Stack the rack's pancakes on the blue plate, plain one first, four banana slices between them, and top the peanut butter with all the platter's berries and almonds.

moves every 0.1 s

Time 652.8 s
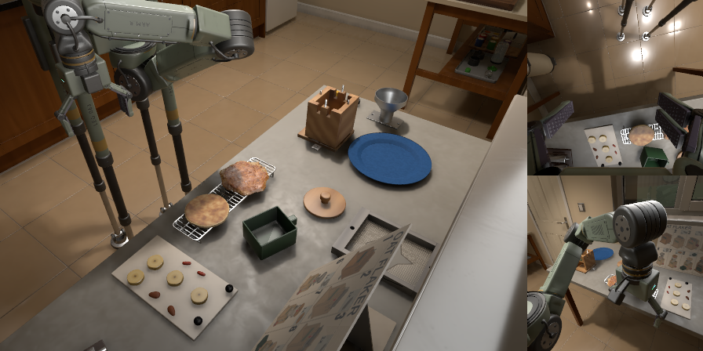C542 R411627425500600500575500566120e485594469

R500500500500500500460
R502501499500498501460
R504502498499495501460
R509504497497489502460
R514506495495482504460
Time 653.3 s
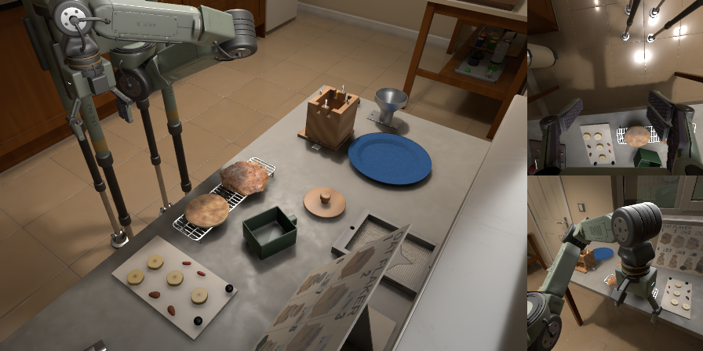C542 R414628424498600497566504575095e487595472

R519508493493477505460
R521509491492474505460
R522509491492472505500
R523509491491472504500e511511526
R523509491490472502500e510514520
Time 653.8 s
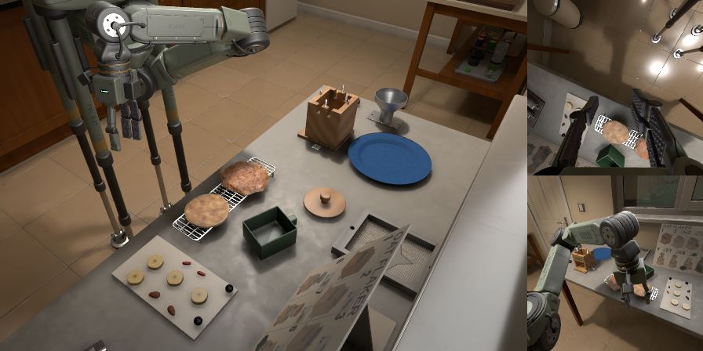C542 R426633420495598479521521595050e494599488

R523510490490472501500
R524510491490472500500e503501523
R524509492491472499500e505506513
R523509491491472498500e503503508
R523510491491473497500e501502504
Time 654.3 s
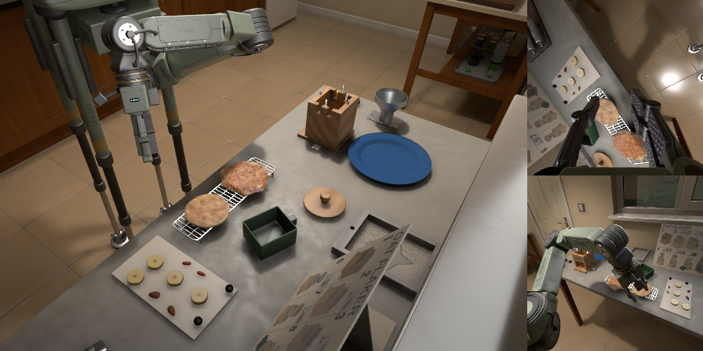C542 R439639414512592464471538588050e496602496

R523509492491472496500e501500500
R524509491491471495500e496490499
R523509492492473495500e495491492
R522510493493474494500e496495485
R519512494494478495500e494493485
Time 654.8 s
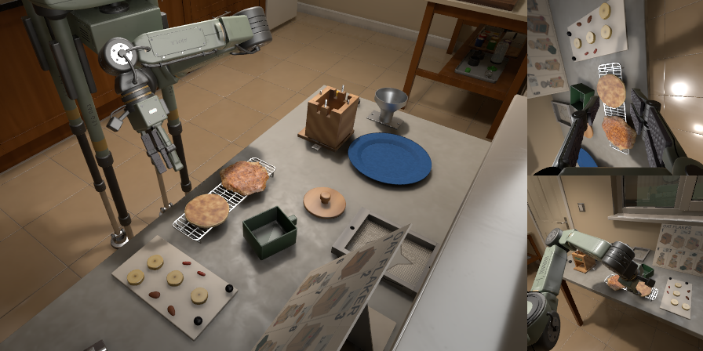C542 R451644410540584464438554557050e495600493

R514513495496485496500e496493492
R510514497498492497500
R505514499
R502510500500500500500
hold
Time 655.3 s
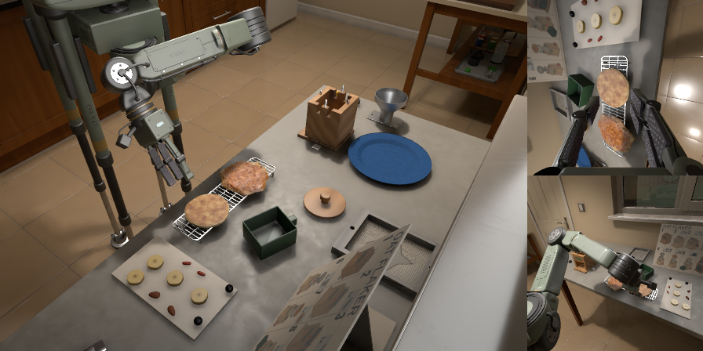C542 R455651409546582466434558549050e494599491

hold
R500501500
R501505499
R503512499
R505520498
R507527498
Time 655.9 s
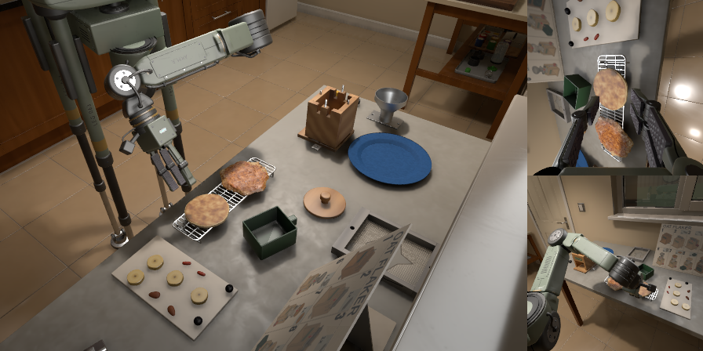C542 R457656409546582466434557549050e495601490

R507529498
R508529498500500500494
R508522497
R509515495
R509508494
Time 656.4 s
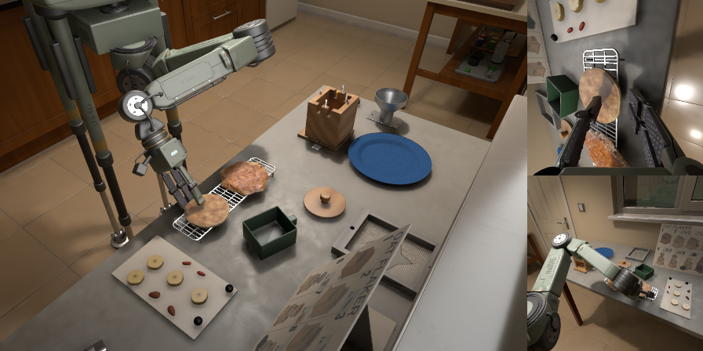C542 R461669407546582466434558549044e497607490

R508503494500500500493
R504501498
R500501501500500500490
R497501502
R496500502500500500490
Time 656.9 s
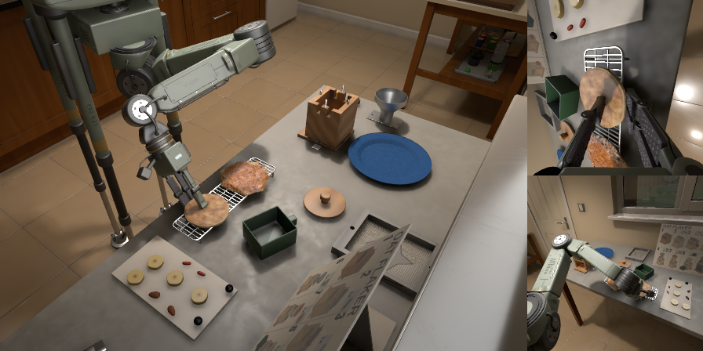C542 R463670406547582466434558548031e497607490

R496499503
R497498503500500501490
R497498502
R498498501501500500490
R498496501
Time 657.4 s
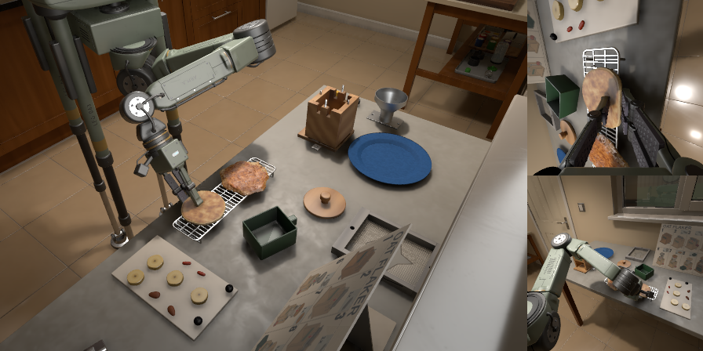C542 R461669407546582466434557549015e497607490

R499496501
hold
R500499500
R500499500500500500496
hold
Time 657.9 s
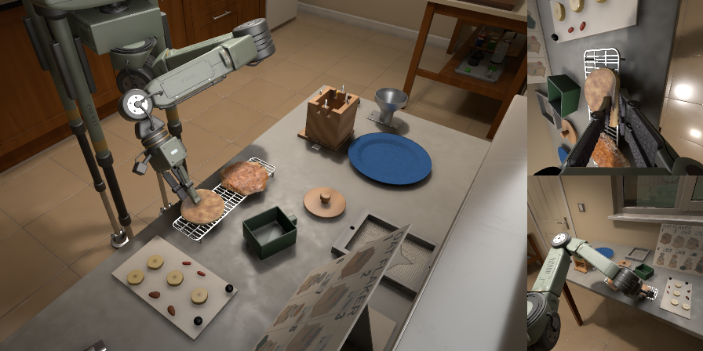C542 R461667407546582466434557549011e497606490

hold
hold
R500499500
R501494499501500502500
R504487497502500504500
R506477495504500506500
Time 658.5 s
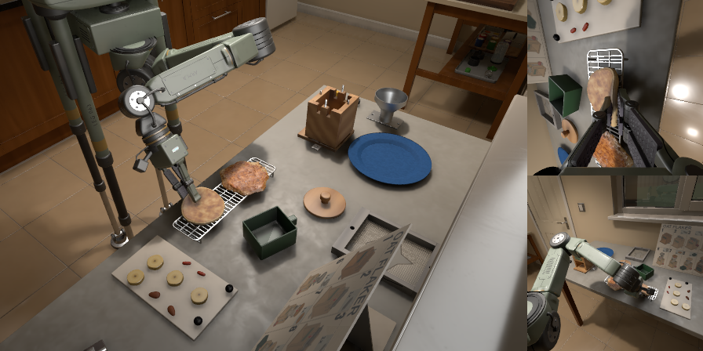C542 R461664407544584468432555550007e497606492

R507469494507500509500e501500504
R508466494509500511500
R508469495509500512500
R507471495509500513500
R506472495509500513500
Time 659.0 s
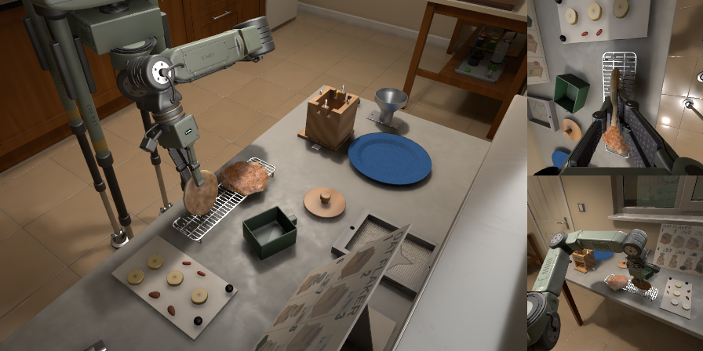C542 R465648404525595481423531556006e497605491

R505479496507500509500
R503487497504500505500
R501494499502500502500
hold
hold
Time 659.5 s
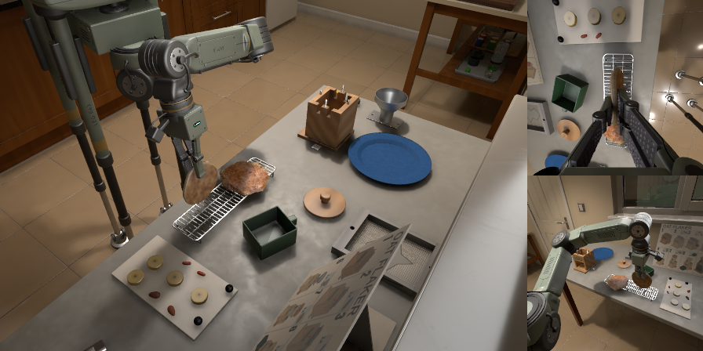C542 R467641403515598489421519558006e496604488

hold
hold
hold
hold
hold
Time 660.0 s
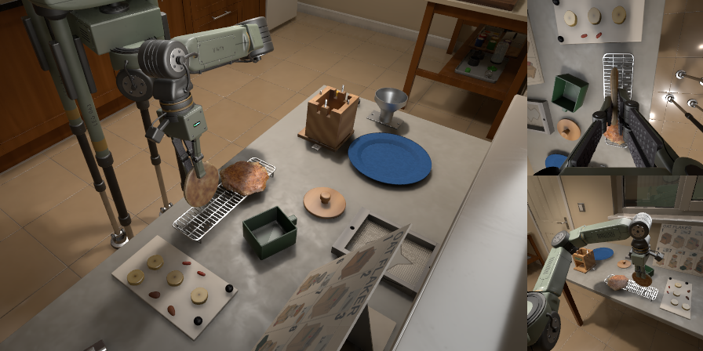C542 R467641403515598489421519558006e496604488

R506499503
R513497507
R524494514501500501500
R534492520
R542491525
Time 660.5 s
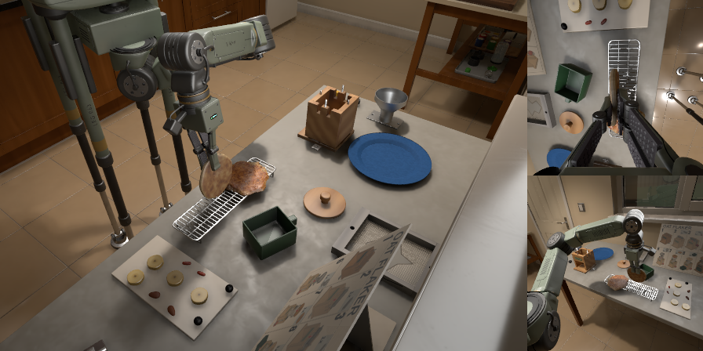C542 R477639408514598489421518558006e497606496

R544490527501500501500
R546489528e499500534
R547489529501500501500e495493534
R546490528e495495529
R544490527501500500500
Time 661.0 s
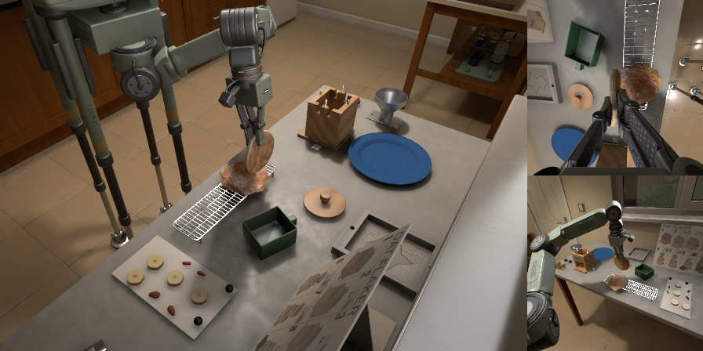C542 R499634422512599490421516559006e497606514

R542491525501500500500
R537491523501500501500
R528493517
R517495510
R507498504
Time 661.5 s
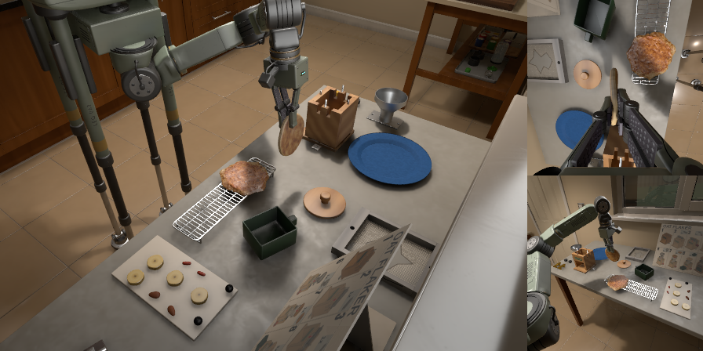C542 R519629434511599491420514559006e496607520

R502499501
hold
hold
hold
B505500501
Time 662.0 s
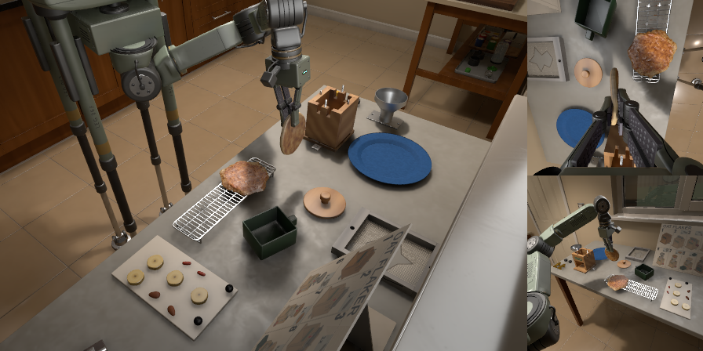C542 R519629435511599491420514559006e496607520

B517499503
B533499506
B547499509
B553499510
B551498509
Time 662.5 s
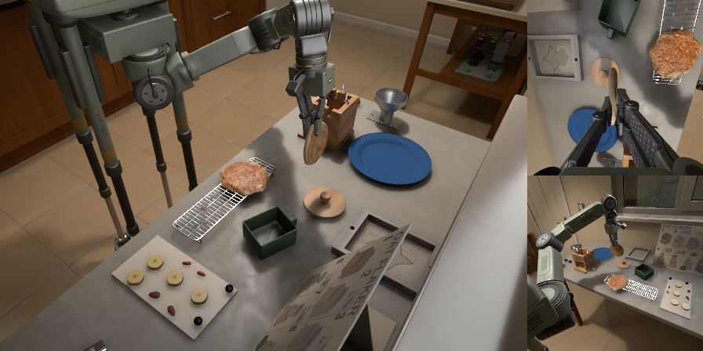C542 R534629424511599492419514557006e509607509

B542498508
B529499506
B513500503
hold
hold
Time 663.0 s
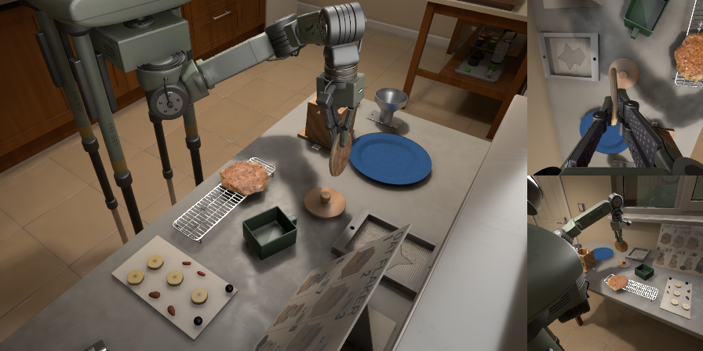C542 R545629416511599492418514556006e518607501

hold
hold
hold
hold
hold
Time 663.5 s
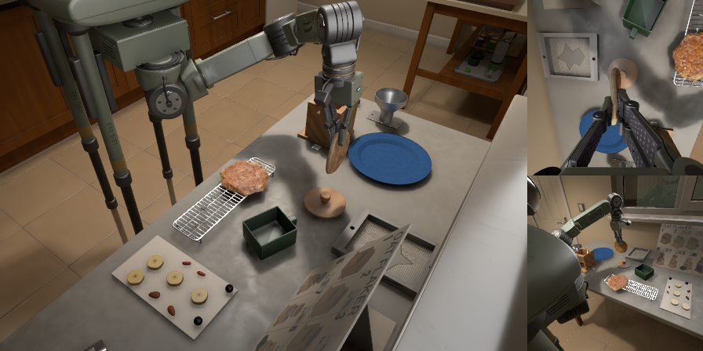C542 R544629417511599492418514556006e517607501

R505501503
R512503507
R522505512e495495510
R532507517e494494511
R539508522e498501508
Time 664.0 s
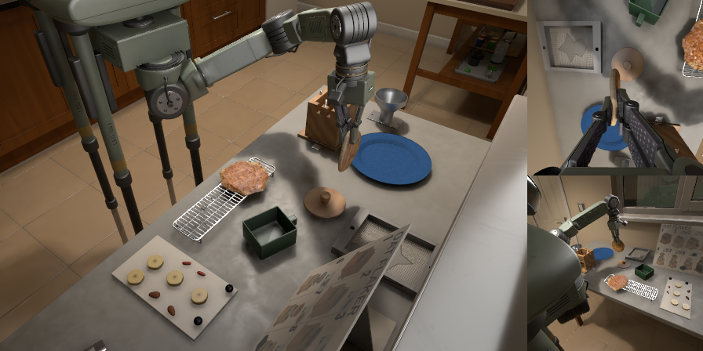C542 R551631421511599492418514556006e516606504

R544510524
R545511524
R545510525
R546510525
R546511525
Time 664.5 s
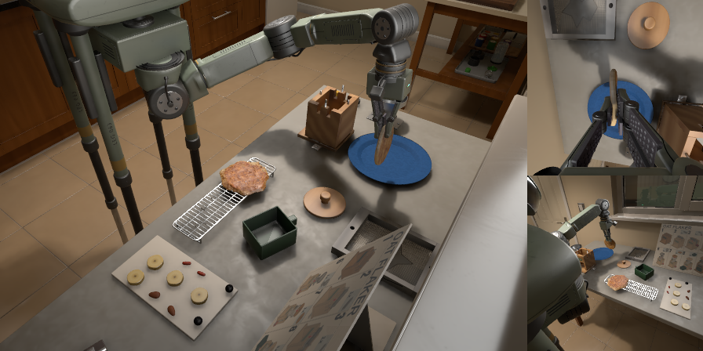C542 R578637435511599492418513556006e518610505

R545511524
R545511524
R540512521
R534515518
R522520512
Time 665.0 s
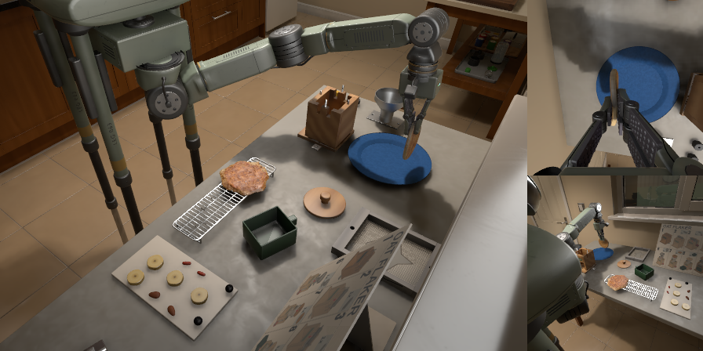C542 R600644448510599492418513556006e521613497

R511525508
R499526507501500501500
R490524508502500502500
R484522511503500503500
R481522513503500504500
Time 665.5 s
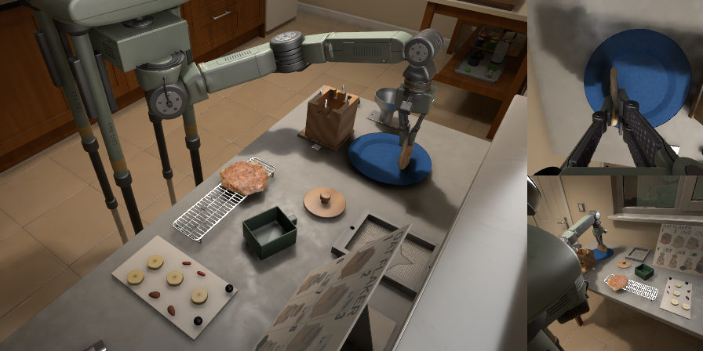C542 R600656452509599494418511556006e521620504

R480522513502500504500
R482523512502500504500
R485521510502500504500
R487518508503500504500
R489514507503500504500
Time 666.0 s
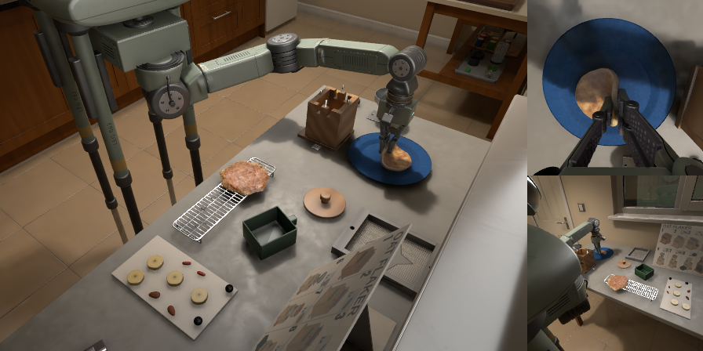C542 R590668459501600499417502556006e518625513

R492510506502500503500
R495506503
R498502501500500501500
hold
hold
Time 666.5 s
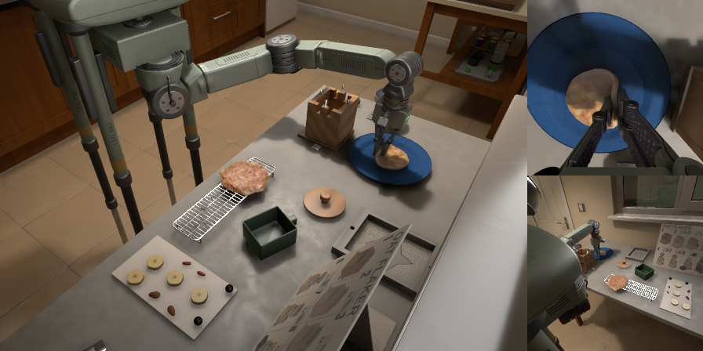C542 R587671460499600501417499556006e518626515

R499501501500500500507
R497501502500500500517
R496502503
R496501503501500500522
R496501503502500502500
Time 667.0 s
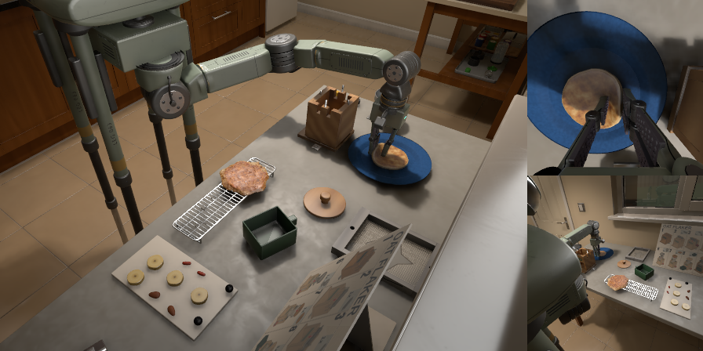C542 R586672461499600501417498556025e517626517

R496500502502500504516e501495496
R497500502503500505500e502491492
R497499502504500505512
R498499501504500506500e503491487
R498499501504500506507
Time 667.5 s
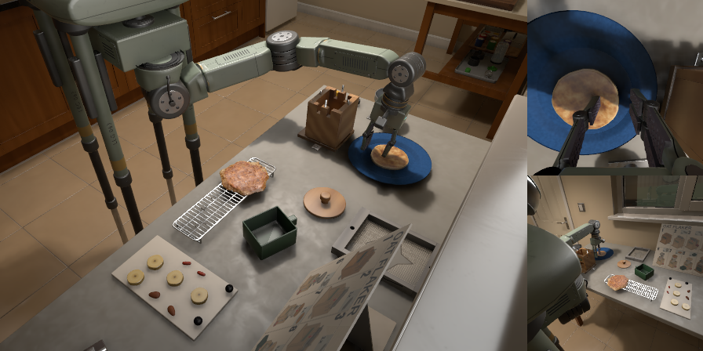C542 R584671462491599506418489556048e518623512

R498498501504500505500e502491488
R499498501503500504500e500489490
R500494501
R500490499500500500500e499489496
R503484496498500498500
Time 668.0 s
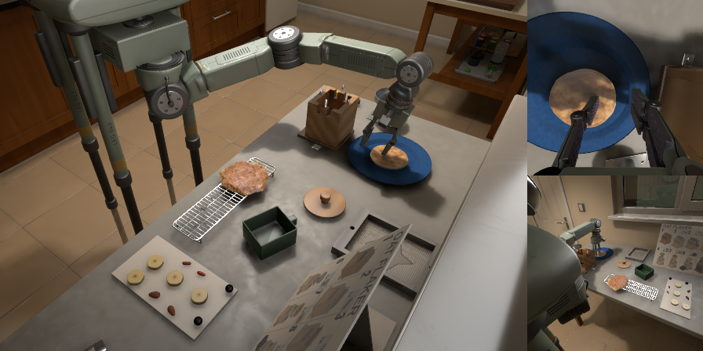C542 R583668463484598511419481555052e519617507

R507479493496500495500
R511481488494500491500
R512484487493500489500
R510486489495500492500
R506486494497500496500
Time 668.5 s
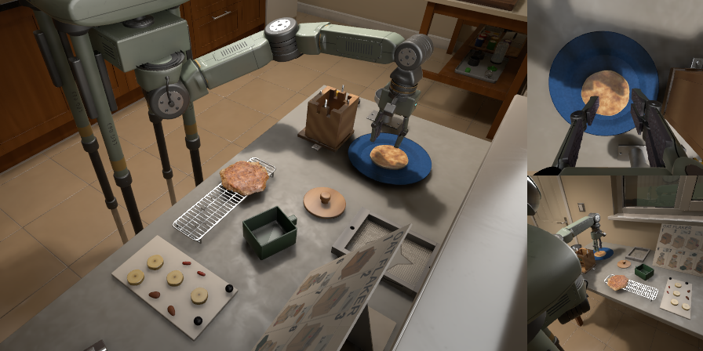C542 R588659457498600501417498556052e517613509

R503486497498500498500
R501488499
R500494500
hold
R500500500
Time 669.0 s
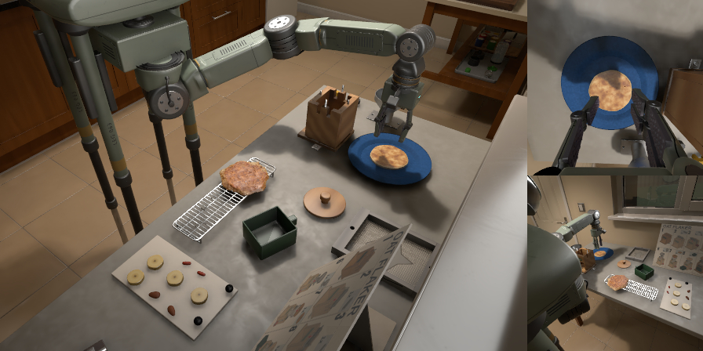C542 R589654456500600500417500556052e517611508

hold
R499500499500500500492
R496500496
R490500491
R481500482
R472501474
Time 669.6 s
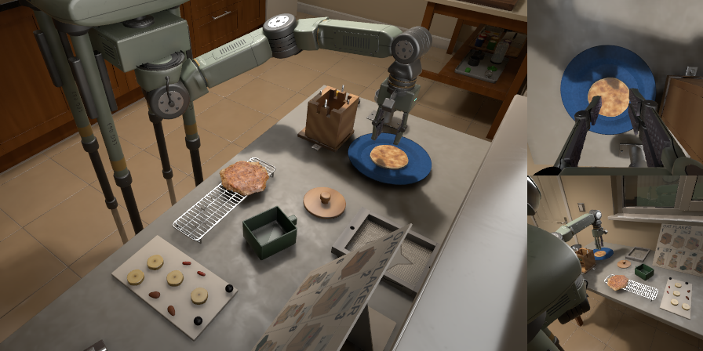C542 R585654452500600500417500556044e516610509

R465501468
R462500465
R461500463
R461501463
R461501464
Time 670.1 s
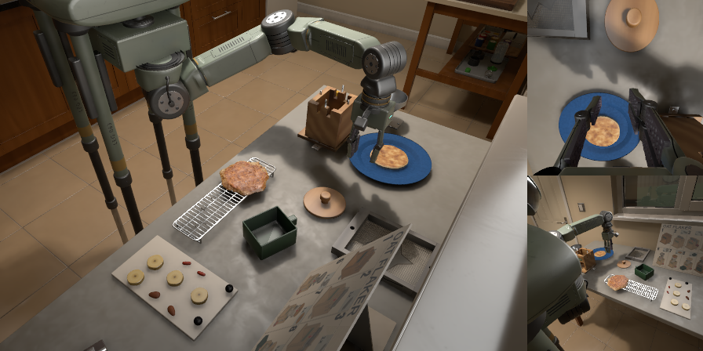C542 R567654435501600500417500556044e516608508

R460501463
R462500464
R461500463
R461501463
R460501463
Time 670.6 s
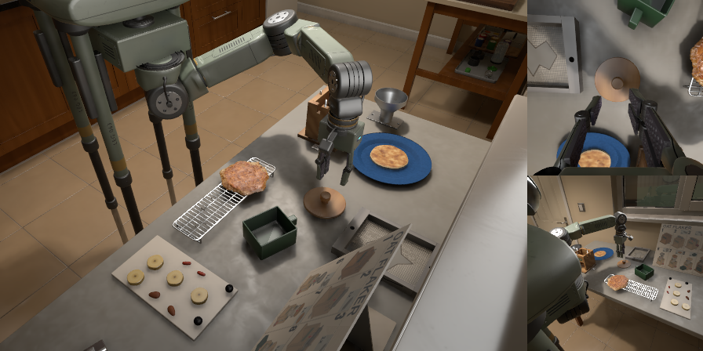C542 R543655413500600500417500556044e517605499

R461501464e505500474
R461500464e508508471
R460501463
R461501463
R461501464
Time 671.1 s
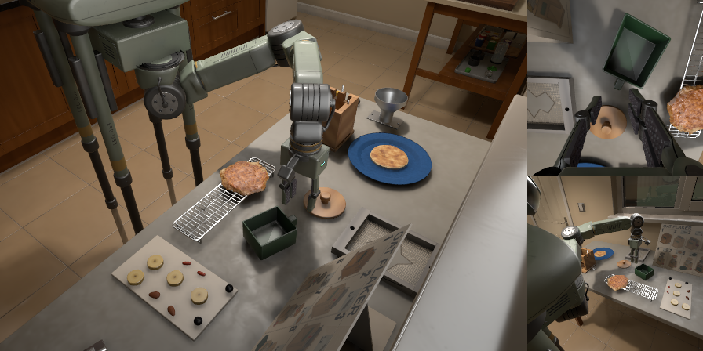C542 R524655395500600500417500556044e519605482

R460501464
R461501464
R462500464e499510460
R461500463e497512456
R462502463
